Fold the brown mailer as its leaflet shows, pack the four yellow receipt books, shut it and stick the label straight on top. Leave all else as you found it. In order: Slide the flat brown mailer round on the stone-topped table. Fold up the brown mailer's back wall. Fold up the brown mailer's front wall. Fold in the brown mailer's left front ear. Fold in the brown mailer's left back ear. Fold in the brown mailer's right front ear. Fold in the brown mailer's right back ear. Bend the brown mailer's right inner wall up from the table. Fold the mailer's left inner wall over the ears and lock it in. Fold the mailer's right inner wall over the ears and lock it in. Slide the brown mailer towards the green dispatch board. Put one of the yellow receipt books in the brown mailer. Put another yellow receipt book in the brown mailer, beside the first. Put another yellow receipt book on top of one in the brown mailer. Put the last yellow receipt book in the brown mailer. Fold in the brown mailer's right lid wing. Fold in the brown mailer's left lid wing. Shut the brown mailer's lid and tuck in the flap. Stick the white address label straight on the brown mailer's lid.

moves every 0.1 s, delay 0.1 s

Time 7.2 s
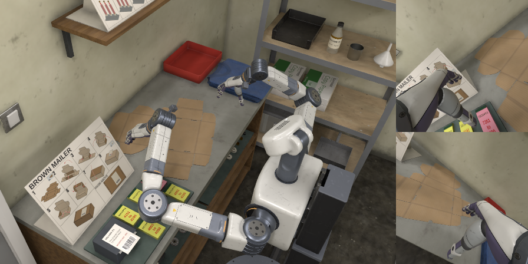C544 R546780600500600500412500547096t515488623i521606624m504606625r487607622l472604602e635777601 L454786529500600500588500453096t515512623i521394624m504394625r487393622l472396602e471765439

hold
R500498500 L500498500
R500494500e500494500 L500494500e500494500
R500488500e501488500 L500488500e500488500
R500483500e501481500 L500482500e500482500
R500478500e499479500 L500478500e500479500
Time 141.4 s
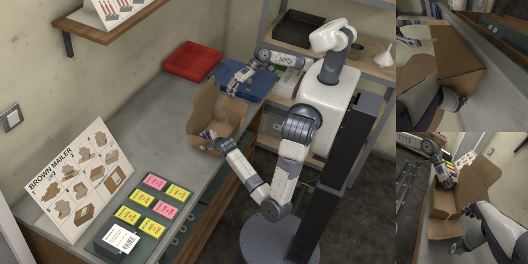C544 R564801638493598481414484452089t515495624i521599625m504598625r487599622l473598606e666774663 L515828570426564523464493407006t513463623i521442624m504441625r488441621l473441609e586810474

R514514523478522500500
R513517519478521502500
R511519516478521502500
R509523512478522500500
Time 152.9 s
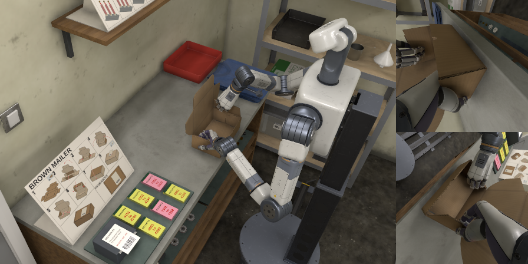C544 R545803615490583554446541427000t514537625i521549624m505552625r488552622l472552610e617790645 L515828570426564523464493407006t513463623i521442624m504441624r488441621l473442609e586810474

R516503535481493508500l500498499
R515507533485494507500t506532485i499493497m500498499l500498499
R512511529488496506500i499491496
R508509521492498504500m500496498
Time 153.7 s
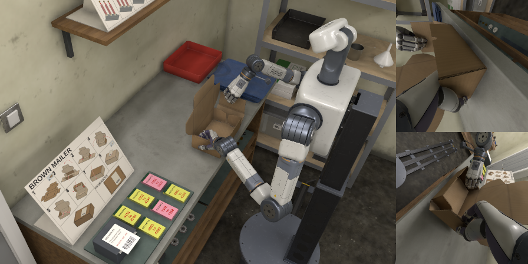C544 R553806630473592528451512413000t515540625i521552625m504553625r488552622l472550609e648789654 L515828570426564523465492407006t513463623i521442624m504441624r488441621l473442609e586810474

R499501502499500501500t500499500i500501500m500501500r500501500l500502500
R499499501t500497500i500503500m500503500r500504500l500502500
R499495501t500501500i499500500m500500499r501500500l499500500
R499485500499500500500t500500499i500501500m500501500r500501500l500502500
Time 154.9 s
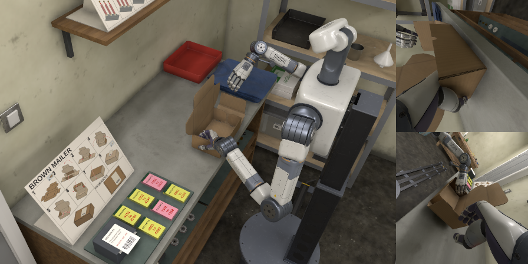C544 R559796646467594496460482410035t515522624i521572625m504572625r488573622l472575609e653785658 L515828571426563523465492407006t513463623i521442624m504441624r488441621l473442609e586810474

R503519515471493506500t500495500i500505500m500505500r500505500l500504500
R501524507472494507500r500504500
R500526505474495507500l500502500
R500519503483497504500
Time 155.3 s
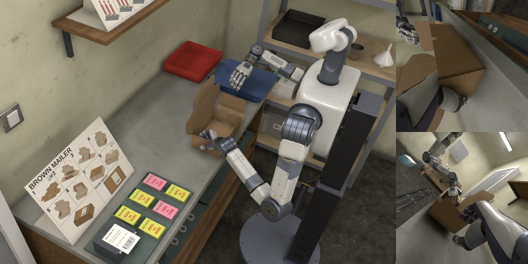C544 R561803651460582458471446421046t515517624i521577625m504577625r488578622l473579609e652790653 L515828570426564523465492407006t513463623i521442624m504441624r488441621l473442609e586810474

R499509501493498502500
hold
hold
hold
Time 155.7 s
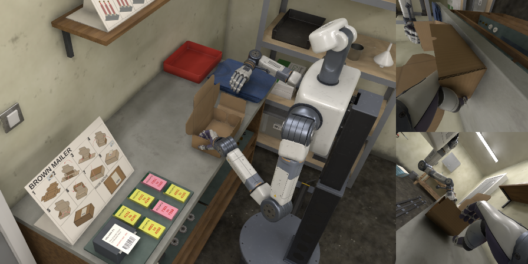C544 R561806650458575449475436427046t515516624i521577625m504578625r488578622l473580609e649792650 L515828570426563523465492407006t513463623i521442624m504441624r488441621l473442609e586810474

R496513496495499501500t500499500i500501500m500501500r500501500l500501500
R493524489490498503500
R489529482489498504500
R487525478491498504500t500499500
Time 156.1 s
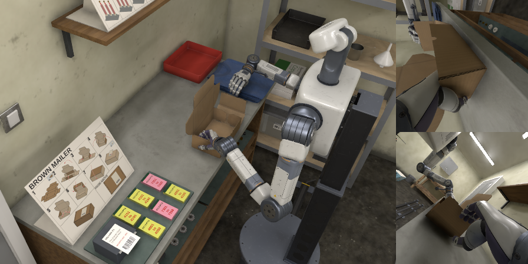C544 R559812646457568441479429433048t515516624i521578625m504578625r488579622l473581609e646796646 L515828571426564523465492407006t513463623i521442624m504441624r488441621l473442609e586810474

R486518476494499504500
R485512475497499503500
R485508474499500502500
R484506474500500502500t500499500i500502500m500501500r500501500l500501500
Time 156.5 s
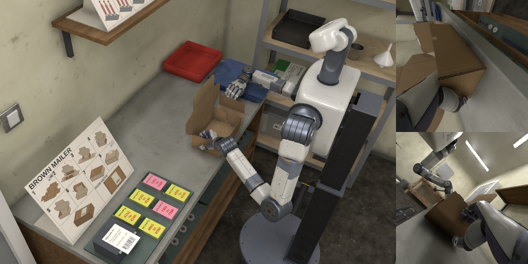C544 R554817638455563437483424437048t515515624i521578625m504579625r488579622l473581609e642799642 L515828571426564523465492407006t513463623i521442624m504441624r488441621l473442609e586810474

R483503474502500503500
R483500476505501503500t500496500i499504500m500504500r500504500l500504500
R484497476510502504500i499503500
R485494477514503505500t500494500i499506500m500506500r500506500l500505500
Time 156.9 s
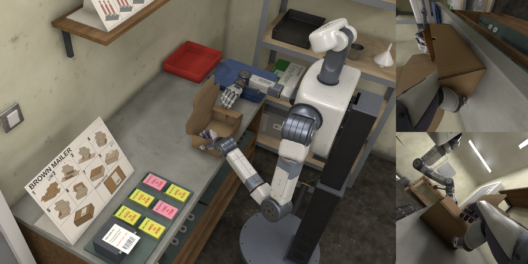C544 R547818627451565441486428432055t515512624i521583625m504582625r488582622l473585609e640802636 L515828571426564523465492407006t513463623i521442624m504441624r488441621l473442609e587810474

R486493476516503507500t500494500i500507500m500506500r500506500l500505500
R488493478515504507500i500506500m500504500
R492496486509503505500i501504500
hold
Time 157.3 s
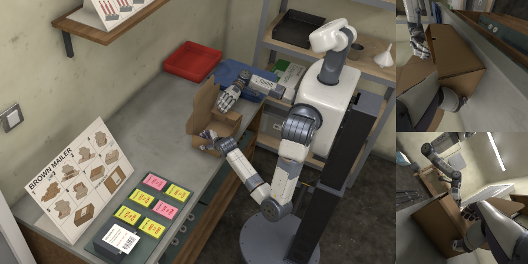C544 R542815619444571457488441420068t515505624i521590625m504587625r488588622l473590609e643804633 L515828570426564523465492407006t513463623i521442624m504441624r488441621l473442609e587810474

Ri501500500
R499501501500500500500i500499500
Rt500502500i500498500
Ri500498500
R497502498505502498500t500501500i500498500m500501500
R494505495514506497500i500498500
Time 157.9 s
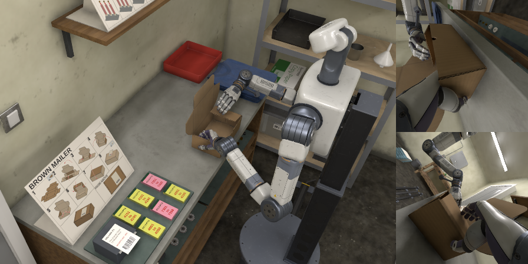C544 R542815619443571458488442420068t515505624i521590625m504587625r488588622l473590609e643804633 L515828571426564523465492407006t513463623i521442624m504441624r488441621l473442609e587810474

R493507493518508497500t500505500i500497500m500499500r500495500l500495500e510498506
R495508495516507499500t500509500i500496500m500497500
R497508498512506500500t500509500i500495500r500495500l500496500
R497508499511505501500t500508500i500495500m500496500r500496500l500498500
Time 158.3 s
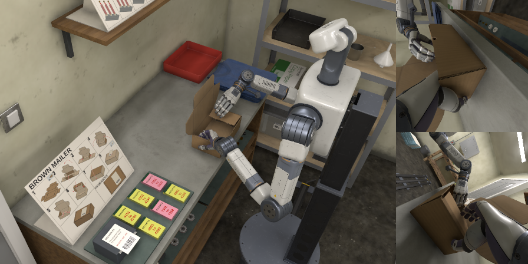C544 R540818618443579479478460411062t515510624i521588625m504586625r488584622l473585609e647803634 L515828571426564523465492407006t513463623i521442624m504441624r488441621l473442609e587810474

R497509499512506501500i500494500m500496500r500496500l500497500
R497511499514507501500t501505500i500494500m500496500r500496500l500496500
R498511499515508502500t501505500i500494500m500497500r500496500l500496500
R498510500515508502500t501505500i500495500m500497500r500496500l500497500
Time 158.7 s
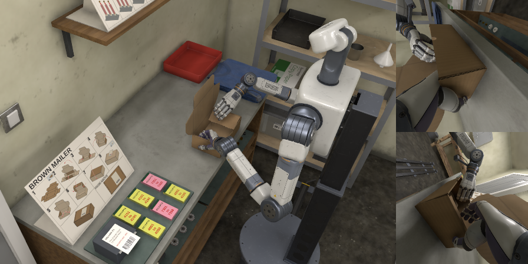C544 R539821618441581498470476408051t515515624i521582625m504581625r488579622l473581609e650804633 L515828571426564523465492407006t513463623i521442624m504441624r488441621l473442609e587810474

R498509501513508502500t500505499i500496500m500496500r500497500l500497500
R497508501512508502500t500505499i500496500m500496500r500497500l499497500
R498507501511507502500t500505500i500495500m500496500r500497500l499497500
R498506501511507503500t500506500i500494500m500497500r500497500l500497500
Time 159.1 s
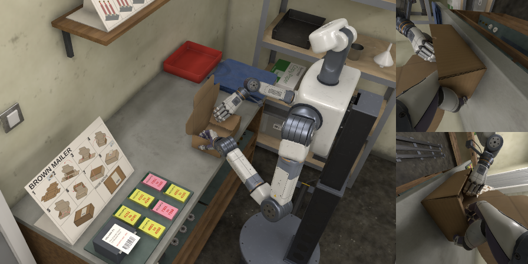C544 R539824619440578519461492408043t515520624i521579625m504577625r488575622l473577609e653805630 L515828571426564523465492407006t513463623i521442624m504441624r488441621l473442609e587810474

R499506503511507504500t501507499i500494499m500497499r500497500l500497500
R500506506511508506500t501509498i500493499m500496499r500497500l500496500
R501506508511507506500t501509498i500493499m500496499r500497500
R502506508509506506500t500507499i500492499m500496500r500497500l500497500
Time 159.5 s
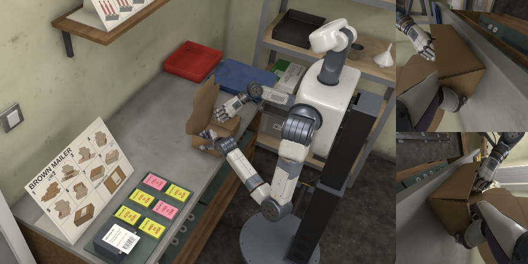C544 R539825621439570536452503412031t516527623i521574625m504572624r488571622l472573609e657807624 L515828571426564523465492407006t513463623i521442624m504441624r488441621l473442609e587810474

R501506507507504504500t500507499m500497500r500497500
R500505505t500507499i500493499m500496500r500497500l500497500e505502492
R499505504i500493499e502501496
R499507504500500500500t501506498i500491499m500496499e501500498
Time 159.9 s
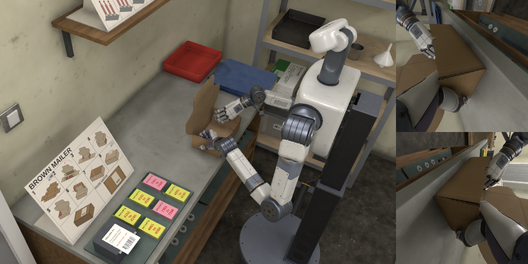C544 R540826622437564544448507415021t516535622i521572625m504569625r488567622l472570609e660808621 L515828570426564523465492407006t513463623i521442625m504441624r488441621l473442609e587810474

R499508504t501509497i500488498m500495499r500498500l500497500
R500509504t501510497m500494499r500498500
R500511504500500499500i500488498
R501512504499499498500t502512496i500487498
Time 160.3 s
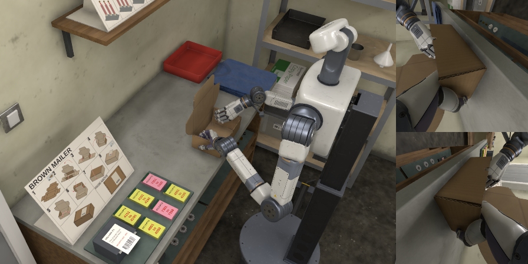C544 R540827622436563543448506415020t515535622i521571625m504568625r488565622l472567609e661808621 L515828570426564523465492407006t514463623i521442625m504441624r488441621l473442609e587810474

R501512504t503513496
R500512504t503514495i500487497m501494498
R500512504t503515494i500486497
Rt503516494
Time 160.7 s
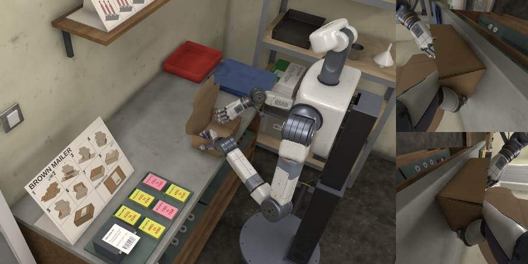C544 R540827622435563542449504414019t514535622i520571625m504568625r488565622l473566609e661807622 L515828570426563523465492407006t514463623i521442625m504441624r488441621l473442609e587810474

Rt504517494i501485497m500493498
Rt504518493
Rt504519492i501484496
R500512504501501497500
R500512504502501497500t504521492i500483496m501492498
R500512504502501497500t504521491i500482496
hold
R500512504501502497500
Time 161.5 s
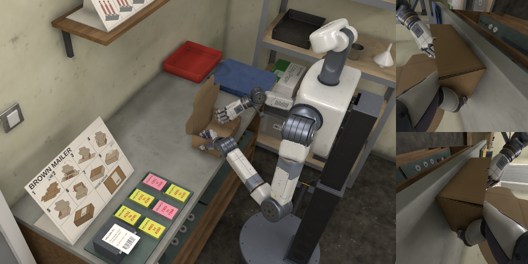C544 R540827622435563543448505415019t514536622i520571625m503568625r488565622l473566609e661808621 L515828570426564523465492407006t514463623i521442625m504441624r488441621l473442609e587810474

hold
R500512503502502496500
hold
hold
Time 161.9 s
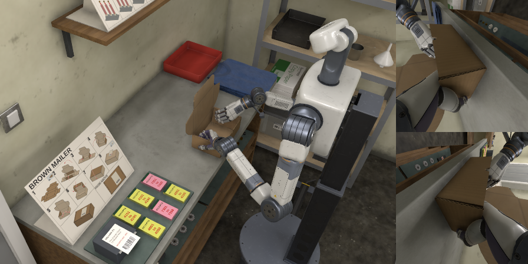C544 R540827622436563544447506415019t513536622i519571625m503568625r488565622l473566609e661808620 L515828570426563523465492407006t514463623i521442625m504441624r488441621l473442609e587810474

hold
R500512504501501497500t504516494i501485497m501493498
R500513504t503512495i501488497m501494498
R500514504501500497500t503509497i501489498m501495499
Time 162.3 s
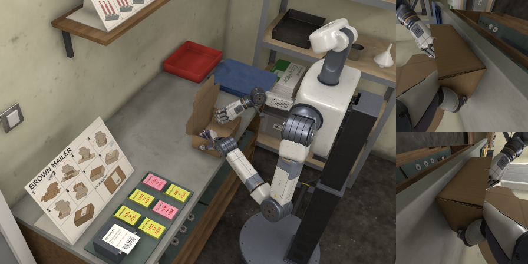C544 R540827622436563544447506415019t513535622i520571625m503568625r488565622l473566609e661808620 L515828570426563523465492407006t514463623i521442625m504441624r488441621l473442609e587810474

R500515504t503507498i501490498m501496499
R501516504500500497500t503506499i501492499
Rt503505499
R501515505t503504499i501492499m500497499
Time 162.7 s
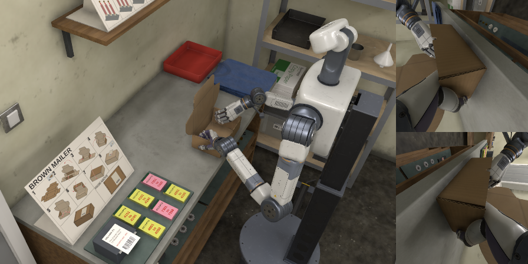C544 R540828622435563543448505415021t513534622i520571625m504568625r488565622l473566609e661808621 L515828570426564523465492407006t514463623i521442625m504441624r488441621l473442609e587810474

Ri501492499
Rt502504499
Rt502503499i501492499r500498499
hold
R500513505t502511496i501488497m501494498r500497499
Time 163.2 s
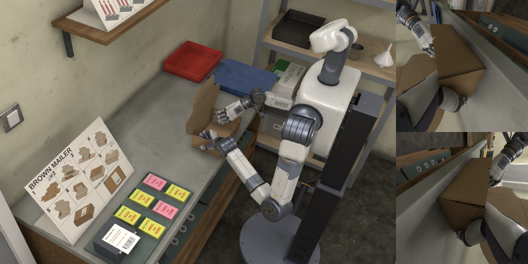C544 R540828622437564543448505415022t514533622i520572625m503569625r488565622l473566609e661808621 L515828570426564523465493407006t514463623i521442625m504441624r488441621l473442609e587810474

R500512505t504522491i501482495m501491497r500496499
R500511505502501499500t504524490i501481495
hold
R500510504
R500509504
R500509504502502498500
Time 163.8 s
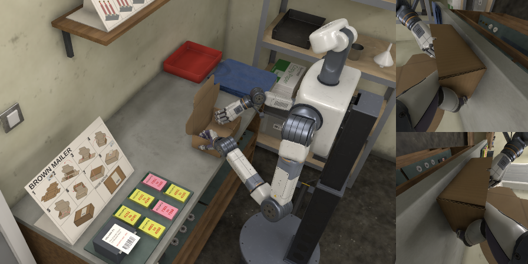C544 R540828622437564543448506415020t515535622i520572625m504569625r487564621l473566609e661808621 L515828570426563523465492407006t514463623i521442625m504441624r488441621l473442609e587810474

R500508504
hold
hold
R500506504
R499503505
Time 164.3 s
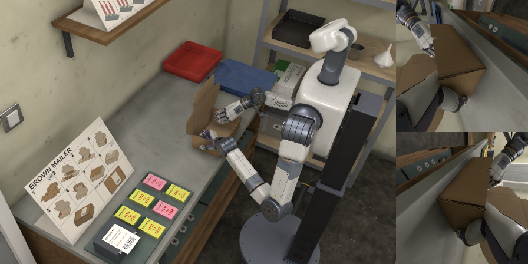C544 R540828622437564543448506415020t515535622i520572625m504569625r487564621l473566609e661808621 L515828570426563523465492407006t514463623i521442625m504441624r488441621l473442609e587810474

R499502505
R499500505
R498499504501501499500t502520491
R498497504t501516493i500485496m500493498
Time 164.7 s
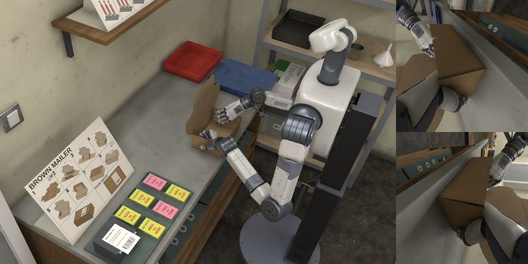C544 R540828622438565544447507415017t516537622i521570625m504567624r487564621l473566609e660808621 L515828571426564523465492407006t514463623i521442625m504441624r488441621l473442609e587810474

R498497503500500500500t500512495i499488497m500495499r500498499
R498497503t499508497i499491498m500496499
R498498504t498506498i499492499m500497500
R498498504499499501500t498504499i500493499
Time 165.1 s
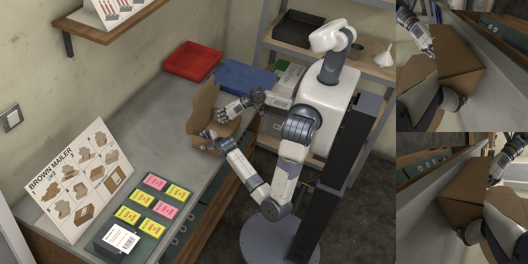C544 R540827622438565544448508415017t517536622i521569625m504567624r487563621l473566609e660808621 L515828571426564523465493407006t514463623i521442625m504441624r488441621l473442609e587810474

R498498504t498503499i500494499m500498500r500499500
R499498504499499501500t498506498i500492498m500495499l500497500
R499498503499499501500t499504499
hold
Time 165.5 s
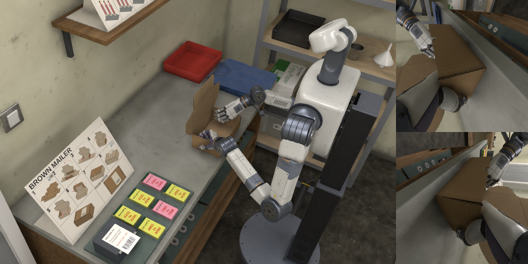C544 R540826622437565543449506414017t516536622i521569625m504567625r487563621l473565609e660807622 L515828571426564523465493407006t514462623i521442625m504441624r488441621l473442609e587810474

R498499504499499501500t499505499
R498499504499498501500t499507498
R499499504499498501500t499508497i499491498
R499499504498498501500t499511496i499490498m500494498r501498500
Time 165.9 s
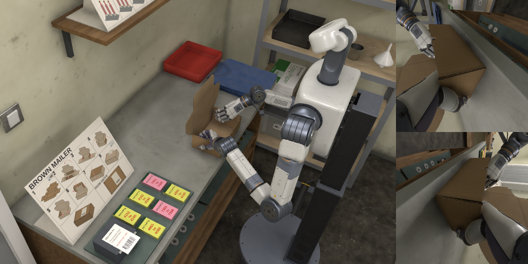C544 R540826622436565541450505413016t516536623i521569625m504566625r487563621l473564609e661807624 L515828571426564523465493407006t514462623i521442625m504441624r488441621l473442609e587810474

R499499503498498501500t500514494i499487497m500493497
R499499504498498501500t500519492i500485496m500492497r500497499
R499499504498497501500t501523490i500483495m501491497r500496499e501498504
Rm501491497e501498505
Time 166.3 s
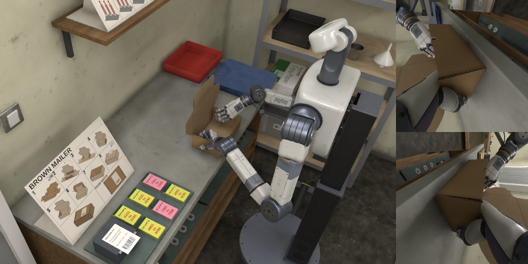C544 R540826623434565538452503412014t516537622i521567625m504565625r488562621l473564609e661806625 L515828571426564523465493407006t514462623i521442625m504441624r488441621l473442609e587810474

R498498503498497502500t501524489i499482494m501490496l500498500
R499498503498497502500t501524488i499482494m500489496r500496499
R499498503498496502500t501525488l500498500
R499498503498496502500
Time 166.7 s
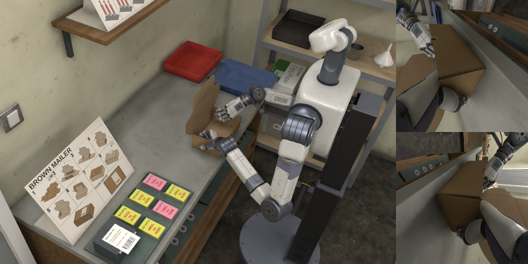C544 R540826623433566535454501411011t517538622i521565625m504564625r488561621l473562609e661805627 L515828571426563523465492407006t513462623i521442625m504441624r488441621l473442609e587810474

R499498503497496503500
hold
R499499503498497502500
hold
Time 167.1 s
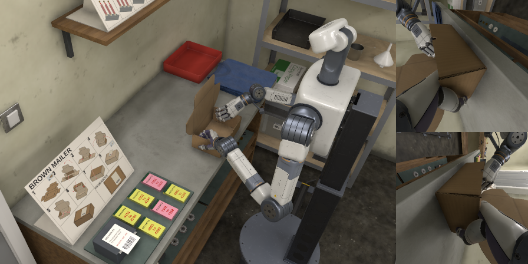C544 R540826623432566532456499410011t517538622i521564625m504563625r487561621l473561609e661804629 L515828571426563523465492407006t513462623i521442625m504441624r488441621l473442609e587810474

R499498502499498502500
R499498502t499525488i499485495r501496499
hold
R499499502498497503500t499528486i499483494
R499500503496494503500t500530485i499482494m501489496r500495499l500498500
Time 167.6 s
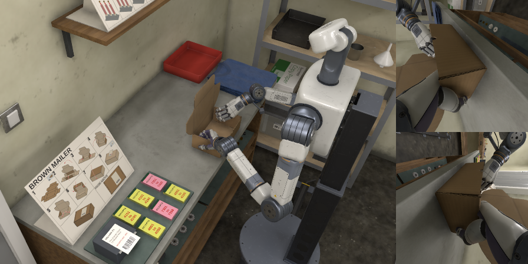C544 R540826623432566532457498410011t517538622i521564625m504563625r488561621l473561609e661804629 L515828571426563523465493407006t513462623i521442625m504441624r488441621l473442609e587810474

R500501503495493504500
R500502503495492504500
R500503503496493504500
R500503504497493504500t499531484r501495498
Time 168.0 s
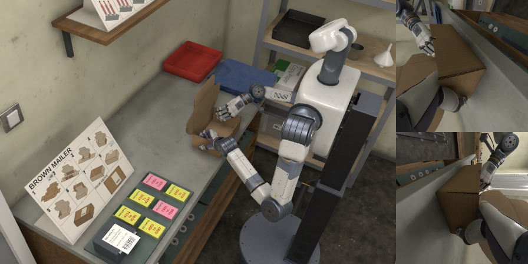C544 R540826623429566524462493408010t517537623i521563625m505561625r488560622l473559609e662802634 L515828571426563523465493407006t513462623i521442625m504441624r488441621l473442609e587810474

R500503504497493505500
hold
R501504503
hold
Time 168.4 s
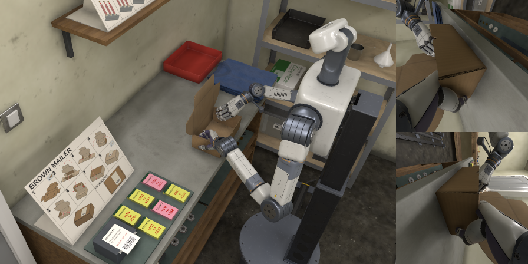C544 R540826623428566522463490408010t517537623i521562625m505561625r488560622l473559609e662801635 L515828571426563523465493407006t513462623i521442625m504441624r488441621l473442609e587810475

hold
hold
R500503503499495504500
R500503502500496504500t499525489i499488496m500494497r500497499
R500503502501496504500t499509497i500496499m500498499r500499500
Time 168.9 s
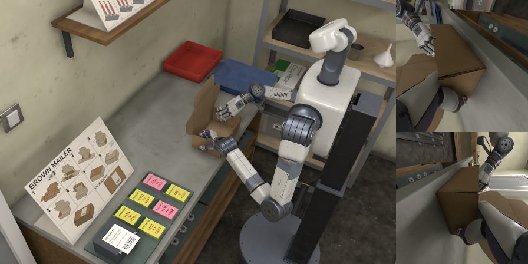C544 R540826623429566522463490408010t517537623i521562625m505561625r488560622l473559609e662801635 L515828571426564523465493407006t513462623i521442625m504441624r488441621l473442609e587810475

R500503501501497503500t500499500i500501500m500501500r500501500l500501500
R499503500501498502500t500497500i500503500m500503500r500503500l500504500
R499503499501499500500t499500500i500500499m500500499r500501500l500501500
R501505497498500493500t499498500i500501500m500502500r500502500l500503500
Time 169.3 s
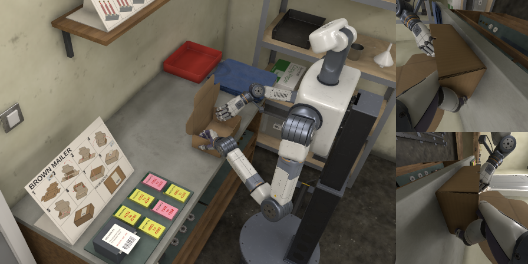C544 R540826623430567525461493408015t517534623i521565625m505564625r488562622l473562609e662802633 L515828571426564523465492407006t514462623i521442625m504441624r488441621l473442609e587810474

R504507495495501484500t499493500i500505500m500504500r500507500l500509500
R505507494493501478500t499490500i500506500m500505500
R504506494492502477500t499493501i500504500m499504500l500507500e475500505
R504506495492502477500i500499500e473500504
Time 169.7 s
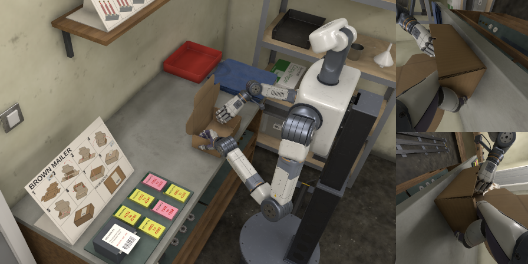C544 R543829620449584519458495409029t516526624i521570625m505568625r488569622l473570609e654802636 L515828571426563523465492407006t514462623i521442625m504441624r488441621l473442609e587810474

R505506495492501477500i500500501r499500500l499500500e473499504
R503504497494501483500t500505499i500499500m500499500l500499500
R501503499496501490500t500504500i500496500m500496500r500497500l500496500
R501502500497500495500t500509499i500495499m500498500l500497500
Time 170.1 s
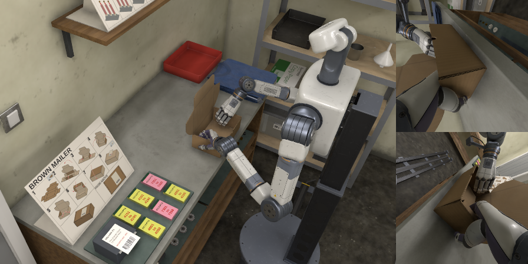C544 R545831619469594512456497410027t516527624i521569625m504568625r487569622l473570609e647802637 L515828571426564523465492407006t514462623i521442625m504441624r488441621l473442609e587810474

R500501501t499502501i500496500m500496500r500495500l500496500
R500501503t500499500i500499500m500499500r500495500l500495500
R499501502500500501500t501512496i499494498m500497499
R500501503t503525491i499486496m500493498r500496500l500496500
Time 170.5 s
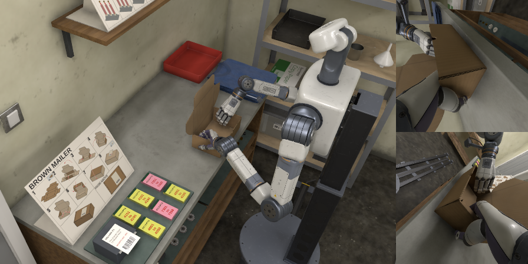C544 R546831619471595510456496410018t515532623i521565625m504565625r488563622l473564609e646802637 L515828571426563523465492407006t514462623i521442625m504441624r488441621l473442609e587810474

R500501503499500501500t503527489i499484495m500492497r500495498
Rm500492497r500493497
R499501502499499500500t503525488i500485494m500493497r501493497
R499500501499499500500t504526487i500487495
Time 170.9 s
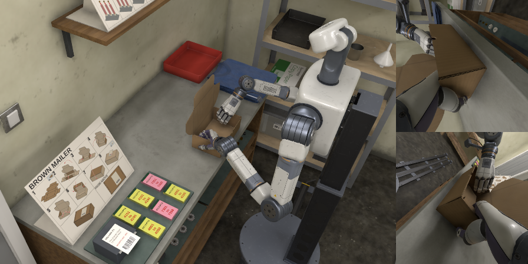C544 R546831620471595509456495410005t515539622i520558623m504559623r487559621l473562609e647801638 L515828571426563523465492407006t514462623i521442625m504441624r488441621l473442609e587810474

R499500501
R500500501499500500500t503527487i499485495m501493498l500497500
Ri499485494
R499500501499500501500i500484494m501492498l500497500
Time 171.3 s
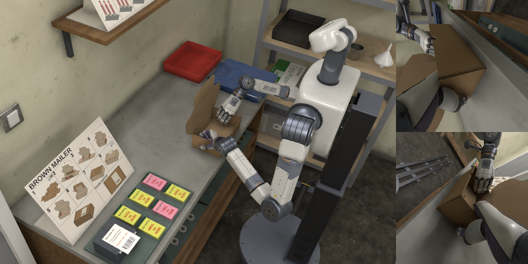C544 R547831620470595508457494410004t515540622i520558624m504559624r488559621l473560609e647801638 L515828571426564523465492407006t514462623i521442625m504441624r488441621l473442609e587810474

R499501502t504528486i500483493m500491497
Rl500497499
R499501502499500500500
hold
